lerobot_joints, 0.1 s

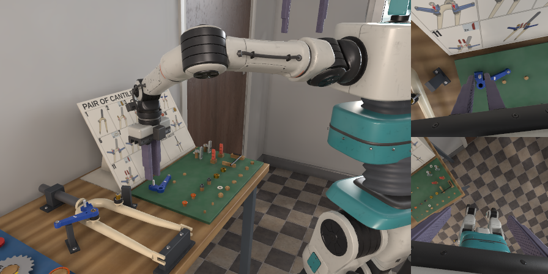R joints 150 -8 -115 61 -24 98 -120, 366 73 470, 0 0 -100, 0 -100 0, 128. L joints 49 102 -75 93 97 -65 28, 283 615 61, 0 0 -100, 61 -79 0, 22. Torso joints 386. Base. Camera -550 754 513, 87 -32 -37, -34 -94 1
{"right_j1.pos": 149.8, "right_j2.pos": -8.4, "right_j3.pos": -114.6, "right_j4.pos": 60.7, "right_j5.pos": -24.1, "right_j6.pos": 97.8, "right_j7.pos": -120.2, "right_grip.pos": 100, "left_j1.pos": 49.1, "left_j2.pos": 102.3, "left_j3.pos": -74.8, "left_j4.pos": 93.0, "left_j5.pos": 97.2, "left_j6.pos": -64.7, "left_j7.pos": 27.8, "left_grip.pos": 18, "t1.pos": 385.9, "forward.pos": 0.0, "left.pos": 0.0, "turn_left.pos": 0.0}

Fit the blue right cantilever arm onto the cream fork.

{"right_j1.pos": 149.8, "right_j2.pos": -8.5, "right_j3.pos": -114.6, "right_j4.pos": 60.5, "right_j5.pos": -24.1, "right_j6.pos": 97.9, "right_j7.pos": -120.3, "right_grip.pos": 100, "left_j1.pos": 48.6, "left_j2.pos": 101.8, "left_j3.pos": -75.7, "left_j4.pos": 92.6, "left_j5.pos": 97.1, "left_j6.pos": -63.4, "left_j7.pos": 26.3, "left_grip.pos": 18, "t1.pos": 385.8, "forward.pos": 0.0, "left.pos": 0.0, "turn_left.pos": 0.0}
